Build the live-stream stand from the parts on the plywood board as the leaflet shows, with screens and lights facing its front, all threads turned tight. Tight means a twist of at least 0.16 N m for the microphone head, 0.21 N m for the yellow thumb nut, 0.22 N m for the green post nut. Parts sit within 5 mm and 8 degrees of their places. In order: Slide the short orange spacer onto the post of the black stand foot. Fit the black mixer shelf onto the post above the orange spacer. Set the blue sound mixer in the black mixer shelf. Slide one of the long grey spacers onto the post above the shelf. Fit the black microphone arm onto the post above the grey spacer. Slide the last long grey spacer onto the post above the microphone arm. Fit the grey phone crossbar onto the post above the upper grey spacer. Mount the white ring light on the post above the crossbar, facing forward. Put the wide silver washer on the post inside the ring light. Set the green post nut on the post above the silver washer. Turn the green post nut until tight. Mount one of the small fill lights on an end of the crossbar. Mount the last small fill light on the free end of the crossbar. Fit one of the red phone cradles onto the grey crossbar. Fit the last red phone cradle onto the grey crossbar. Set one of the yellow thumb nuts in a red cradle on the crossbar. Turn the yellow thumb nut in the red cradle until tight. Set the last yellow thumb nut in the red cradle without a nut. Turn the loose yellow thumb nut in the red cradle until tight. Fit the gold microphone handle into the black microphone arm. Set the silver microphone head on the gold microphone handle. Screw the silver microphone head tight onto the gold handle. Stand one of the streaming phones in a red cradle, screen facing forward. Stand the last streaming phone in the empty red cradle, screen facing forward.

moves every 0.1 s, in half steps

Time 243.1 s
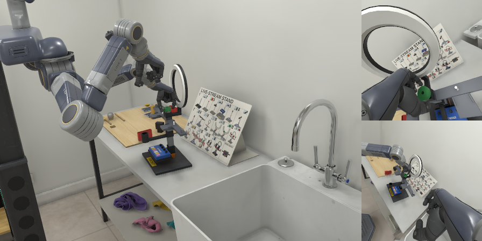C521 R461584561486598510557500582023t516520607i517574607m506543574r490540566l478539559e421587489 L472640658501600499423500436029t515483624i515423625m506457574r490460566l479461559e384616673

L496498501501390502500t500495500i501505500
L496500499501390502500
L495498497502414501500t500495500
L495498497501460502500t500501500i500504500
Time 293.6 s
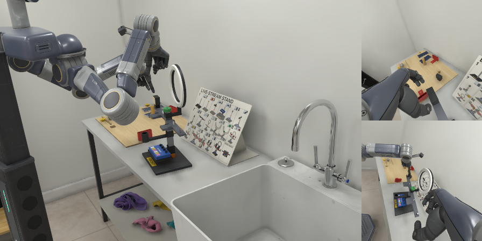C521 R464584593484598506534500594033t518515615i517582619m505543587r490540566l478539559e444587513 L451627701532594508530498405055t515488625i524418626m506418626r490460566l479461559e371611675

Rt498472512i505526510m500555545
Rt499477504i505515503m501554530
Rt499488499i505505499m501542509
Rt499495499i503503499m501519500
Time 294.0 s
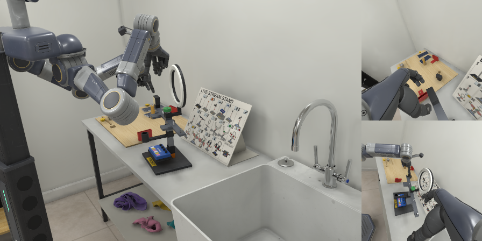C521 R464584593484598506534500594096t516489623i523602625m506601626r490540566l478539559e444587513 L451627701532594508530498405055t515488625i524418626m506418626r490460566l479461559e371611675

hold
hold
hold
Ri500503499 L482492501500504500500
L462484504501510502500
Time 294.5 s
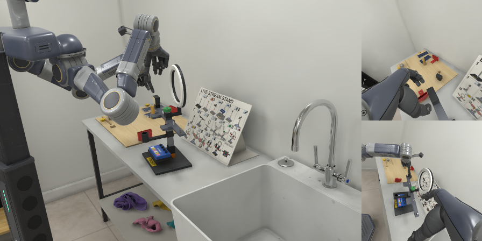C521 R464584593484598506534500594096t515488623i524603625m506606625r490540566l478539559e444587513 L450627701532594508529498404055t515488625i524418626m506418626r490460566l479461559e370612676

L440476506501516502500
L421468507499522502500e446526529
L409464509499528502500e439526534
L407462509499534504500
